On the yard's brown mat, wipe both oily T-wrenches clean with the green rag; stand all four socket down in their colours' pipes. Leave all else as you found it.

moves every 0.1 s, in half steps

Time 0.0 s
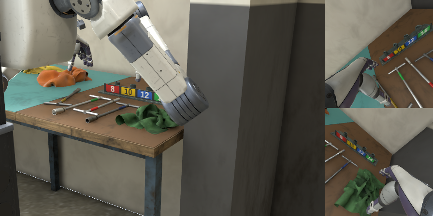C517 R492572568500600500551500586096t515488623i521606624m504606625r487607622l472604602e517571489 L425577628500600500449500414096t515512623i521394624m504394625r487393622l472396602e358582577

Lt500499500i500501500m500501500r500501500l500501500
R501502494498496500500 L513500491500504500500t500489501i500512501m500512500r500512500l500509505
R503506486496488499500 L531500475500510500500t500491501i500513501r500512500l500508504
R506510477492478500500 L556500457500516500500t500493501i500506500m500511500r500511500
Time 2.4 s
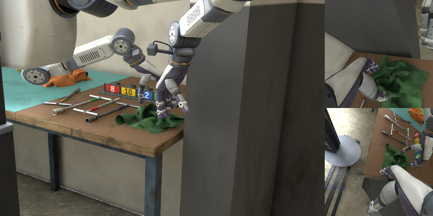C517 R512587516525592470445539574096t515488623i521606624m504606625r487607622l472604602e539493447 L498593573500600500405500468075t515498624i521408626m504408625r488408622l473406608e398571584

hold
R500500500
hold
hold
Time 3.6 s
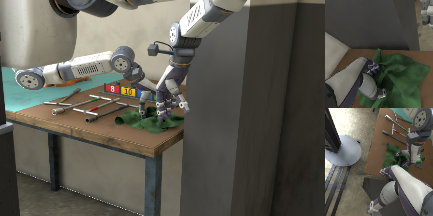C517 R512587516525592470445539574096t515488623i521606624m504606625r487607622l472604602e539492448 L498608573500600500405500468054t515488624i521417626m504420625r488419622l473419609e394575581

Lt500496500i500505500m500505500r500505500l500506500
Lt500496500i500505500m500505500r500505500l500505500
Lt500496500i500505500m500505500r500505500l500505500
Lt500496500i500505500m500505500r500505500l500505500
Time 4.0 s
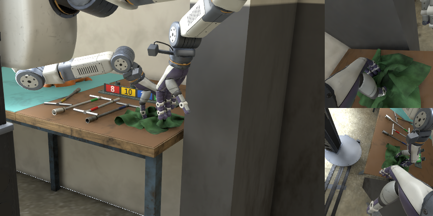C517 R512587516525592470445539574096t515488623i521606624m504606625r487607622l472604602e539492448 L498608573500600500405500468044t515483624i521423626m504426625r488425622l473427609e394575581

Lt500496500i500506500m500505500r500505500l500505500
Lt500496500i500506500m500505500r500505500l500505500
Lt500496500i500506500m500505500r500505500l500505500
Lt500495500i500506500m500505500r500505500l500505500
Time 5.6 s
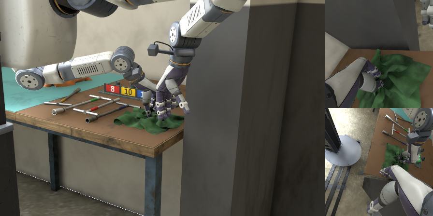C517 R512587516525592470445539574096t515488623i521606624m504606625r487607622l472604602e539492448 L498608573500600500405500468000t515465625i521450626m504450626r487451622l472451609e394575581

L497480503500502500500t501490497i499505498m500503498
L494456507500506500500t502481494i499510496m500505497r500501500
L489428512500510500500t503474489i498515493m501508495
L485408517500512500500i498515494m501508496e506470543
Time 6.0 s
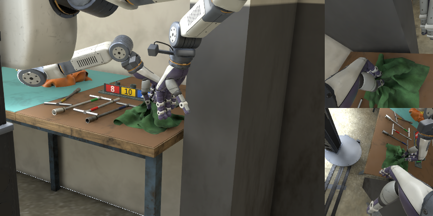C517 R512587516525592470445539574096t515488623i521606624m504606625r487607622l472604602e539492448 L496596574500600500404500473000t516462625i524450626m504452625r487453621l473451609e395573584

L478400523500514500500e502464548
L472404530500514500500e498464547
L458420545500516502500t502475490
L443442560500516502500
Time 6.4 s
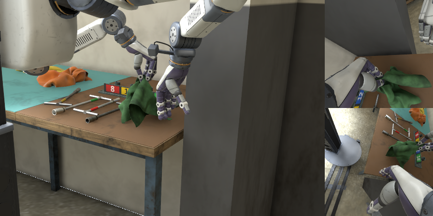C517 R512587516525592470444539574096t515488623i521606624m504606625r487607622l472604602e539492448 L489578582500600501401500484000t516463625i523450626m504452625r487453621l473451609e393565595

L432466571500516502500
L424486578498516500500
L424498580498516500500
L424502578500514500500
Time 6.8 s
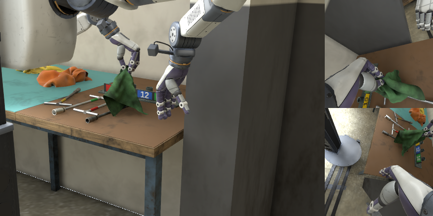C517 R512587516525592470445539574096t515488623i521606624m504606625r487607622l472604602e539492448 L472575599501600500400501496000t516463625i523450626m504452625r487453621l473451609e376562603

L426500578500514502500
L426500578500514502500
L424500580500514500500
L424502578500514500500
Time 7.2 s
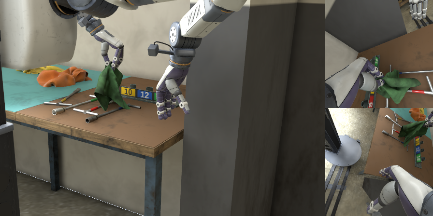C517 R512587516525592470445539574096t515488623i521606624m504606625r487607622l472604602e539492448 L458575614500600500400500505000t516463625i523450626m504452625r487453621l473451609e359558607

L424500580500514500500
L424500580500514500500
L426500578500514502500
L426502578500514502500
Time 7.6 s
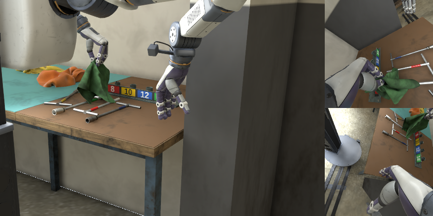C517 R512587516525592470445539574096t515488623i521606624m504606625r487607622l472604602e539492448 L440575633500600500401500517000t516463625i523450626m504452625r487453621l473451609e347552608

L426502578500514500500
L426504578500516500500
L430524573500516502500
L438548565500516502500
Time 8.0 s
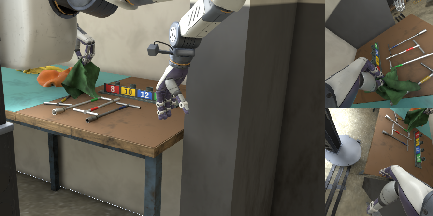C517 R512587516525592470445539574096t515488623i521606624m504606625r487607622l472604602e539492448 L424578649500600499404500528000t516463625i523450626m504452625r487453621l473451609e341548609

L452574550500516500500
L466590537502514500500
L478594523502512500500
L483586516502510500500
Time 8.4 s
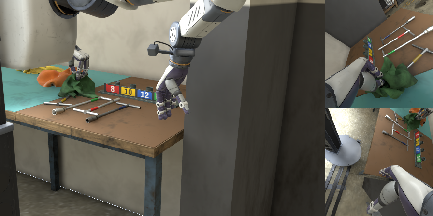C517 R512587516525592470445539574096t515488623i521606624m504606625r487607622l472604602e539492448 L417597656500600500407501538000t516462625i524450626m504452625r487453621l473451609e343551608

L492564508
L497542503
L500522500
L500510500
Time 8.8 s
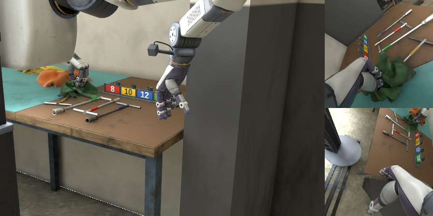C517 R512587516525592470445539574096t515488623i521606624m504606625r487607622l472604602e539492448 L416604657500600500408500539000t516462625i523450626m504452625r487453621l473451609e345554607

hold
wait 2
L500506498
L500506498498500501500
L501506511
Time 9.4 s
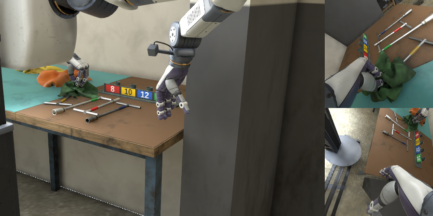C517 R512587516525592470445539574096t515488623i521606624m504606625r487607622l472604602e539492448 L416605657500600500408500539000t515462625i524450626m504452625r487453621l473451609e346554607

L504504524
L499504498500500500500
L490506456
L493504478
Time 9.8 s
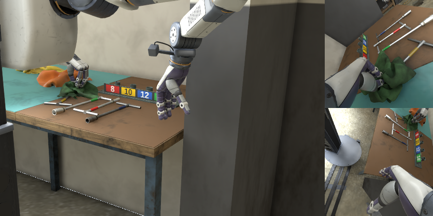C517 R512587516525592470444539574096t515488623i521606624m504606625r487607622l472604602e539492448 L416605656500600500408500539000t515462625i524450626m504452625r487453621l473451609e344554606

L502502532
L503504519
L497506470
L497504481
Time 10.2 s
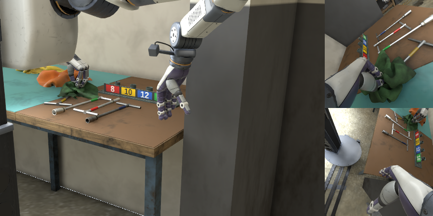C517 R513588516525592470444539573096t515488623i521606624m504606625r487607622l472604602e539492448 L416605655500600500408500539000t515462625i524450626m504452625r487453621l473451609e344555606

L501502529
L502504517
L495506470
L496504483
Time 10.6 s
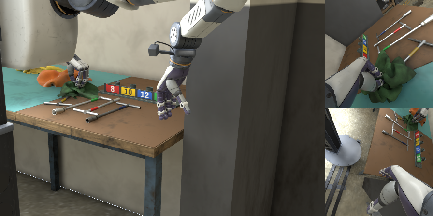C517 R513588516525592470444539573096t515488623i521606624m504606625r487607622l472604602e539492448 L416605655500600499408500539000t515462625i524450626m504452625r487453621l473451609e345555606

L501502529
L503504521
L496508474
L489508439
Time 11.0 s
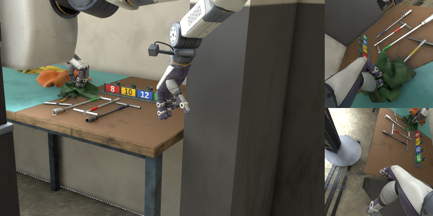C517 R513588516525592470444539573096t515488623i521606624m504606625r487607622l472604602e539492448 L416605655500600500408500539000t515462625i524450626m504452625r487453621l473451609e345555606

L483506428
L484506426
L488504433
L497502472
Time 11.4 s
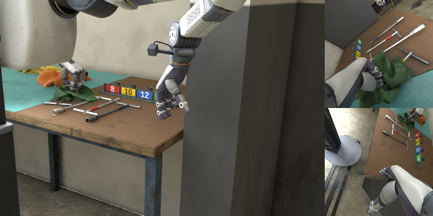C517 R512587516525592470445539574096t515488623i521606624m504606625r487607622l472604602e539492448 L413606641500600500408500539000t515462625i524450626m504452625r487453621l473451609e334557600

L502502515
L502504509
L496504476
L497502487
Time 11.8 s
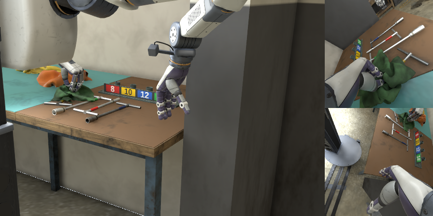C517 R512587516525592470444539574096t515488623i521606624m504606625r487607622l472604602e539492448 L413606640500600500408500539000t515462625i524450626m504452625r487453621l473451609e333557599

L503502519
L503504511
L497504479
L495504486
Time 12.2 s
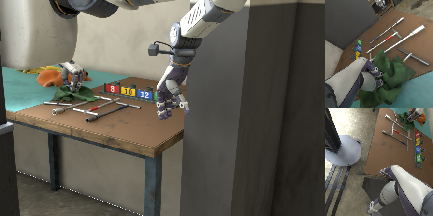C517 R512587516525592470444539573096t515488623i521606624m504606625r487607622l472604602e539492448 L414606641500600499408500539000t515462625i524450626m504452625r487453621l473451609e333557599

L501504521
L501504513
L496504474
L488504441
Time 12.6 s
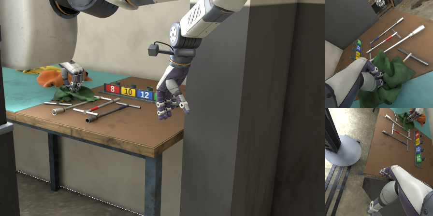C517 R512587516525592470444539573096t515488623i521606624m504606625r487607622l472604602e539492448 L414606641500600499408500539000t515462625i524450626m504452625r487453621l473451609e333558599

L484504426
L483504421
L484504424
L487504422
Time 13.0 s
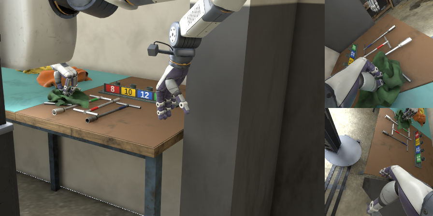C517 R512587516525592470445539574096t515488623i521606624m504606625r487607622l472604602e539492448 L410606623500600500408500539000t515462625i524450626m504452625r487453621l473451609e323557592

L488504427
L495502478
L507502545
L515502588
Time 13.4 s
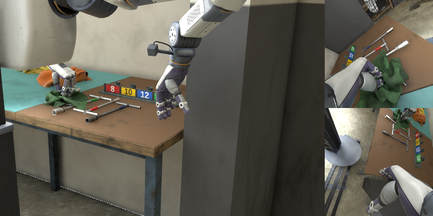C517 R512587516525592470445539574096t515488623i521606624m504606625r487607622l472604602e539492448 L410606624500600500408500539000t515462625i524450626m504452625r487453621l473451609e321557591

L518504598
L517504595
L515504588
L505504538
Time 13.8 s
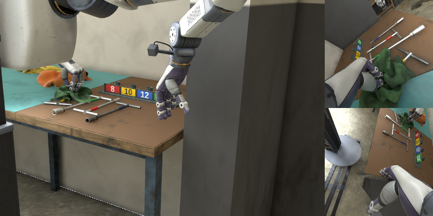C517 R512587516525592470445539574096t515488623i521606624m504606625r487607622l472604602e539492448 L414606643500600499408501539000t515462625i524450626m504452625r487453621l473451609e334558599

L495504472
L486504433
L483504421
L483504421
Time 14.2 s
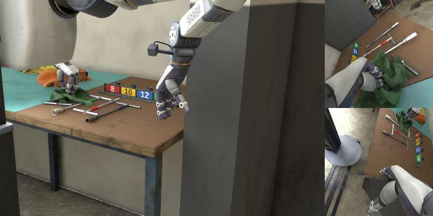C517 R512587516525592470445539574096t515488623i521606624m504606625r487607622l472604602e539492448 L412606632500600500408500539000t515462625i524450626m504452625r487453621l473451609e327558595

L485504422
L488504427
L488504433
L495504478
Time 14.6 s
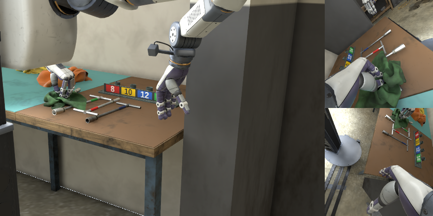C517 R512587516525592470445539574096t515488623i521606624m504606625r487607622l472604602e539492448 L409606616500600500408500539000t515462625i524450626m504452625r487453621l473451609e318556589

L504502532
L503504519
L495504470
L495504480
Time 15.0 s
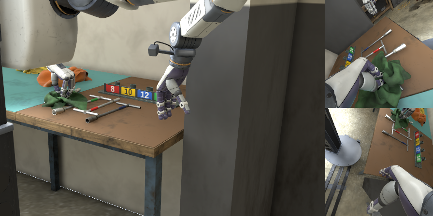C517 R512587516525592470444539573096t515488623i521606624m504606625r487607622l472604602e539492448 L409606618500600499408500539000t515462625i524450626m504452625r487453621l473451609e318556589

L502502525
L502502515
L496504468
L491504454
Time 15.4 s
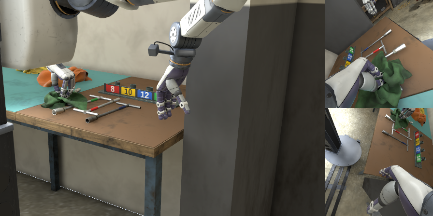C517 R512587516525592470444539573096t515488623i521606624m504606625r487607622l472604602e539492448 L409606616500600499408500539000t515462625i524450626m504452625r487453621l473451609e318556589

hold
hold
L500504498
hold
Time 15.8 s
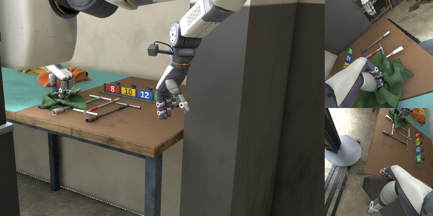C517 R512587516525592470445539574096t515488623i521606624m504606625r487607622l472604602e539492448 L409606614500600499408500539000t515462625i524450626m504452625r487453621l473451609e317556588

hold
hold
hold
L496500499500506500500
